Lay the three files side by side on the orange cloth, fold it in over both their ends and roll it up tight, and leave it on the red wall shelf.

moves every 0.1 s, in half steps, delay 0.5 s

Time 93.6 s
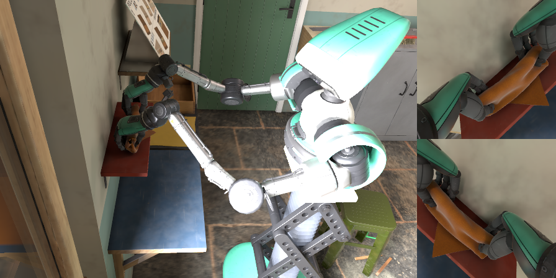C538 R443682514488598487406485470010t514526625i521554626m504550625r488548622l472549610e536678565 L447681477487599511598515484016t515472624i521438627m504443625r487448622l472446609e537673419

Lt500494499
Lt500494499
Rt501501500i500502500m500506501r499507501l498507501 Lt500498500i500501499m500497500r500494500l499494501
Rt501492500i500513501m499521502r499519502l497517502 Lt500507500i500489499m500485500r500483501l498485502
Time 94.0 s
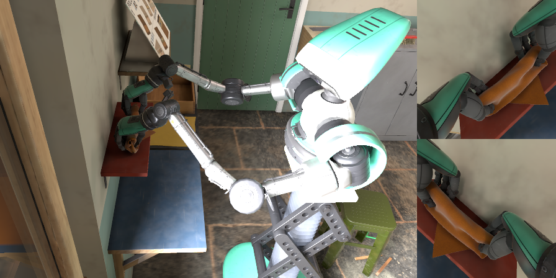C538 R443682515488598487406485471010t514526625i521554626m504550625r488548622l472549610e536678565 L447681477486598511598515484017t515473624i521438627m504443626r487448622l472447609e537673419

Rt501486500i500523500m500530500r499530502l499530500 Lt500514500i500483499m500480500r500472500l499475501
Rt501484499i500525499r500529500 Lt500514500i500483499r501479500l501475499
Rt500487499i500516498r501517498l502516499 L500500500i500488499m500488499r501489499
Rt500491499i500509499m500506499l502509498 Lr500493499l502492498
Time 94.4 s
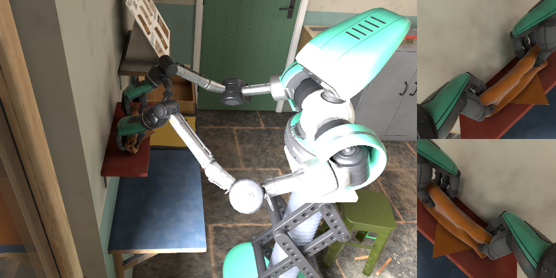C538 R443682515488598487406485471010t514527625i521554626m504550625r488548622l472549610e536679565 L447681477486598511598515485019t515474625i521438627m504442626r487449622l472447609e537673419

Rt500494499r501502498 Lm500496500r500495499
Rl501503499
Ll500499500
R502498501t499499500 L500498500
